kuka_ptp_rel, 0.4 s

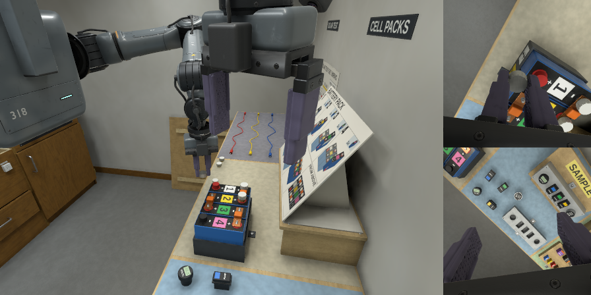R joints 133 12 -139 62 -78 56 -110, 604 -217 453, 2 6 -100, 85 -53 -2, 94. L joints 102 30 -113 112 -71 3 101, 429 137 161, 0 0 -100, 93 36 0, 22. Torso joints 773. Base. Camera 621 -468 563, -19 87 -45, 98 20 -2

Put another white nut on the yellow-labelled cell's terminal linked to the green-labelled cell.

R: PTP_REL {A1 -0.08, A2 0.12, A3 0.15, A4 0.15, A5 0.08, A6 -0.21, A7 0.15}
L: PTP_REL {A1 -0.21, A2 -5.79, A3 1.03, A4 -7.26, A5 -0.51, A6 2.90, A7 42.39}
L: GRIP(15.6)
SET_torso({t1 1.1})
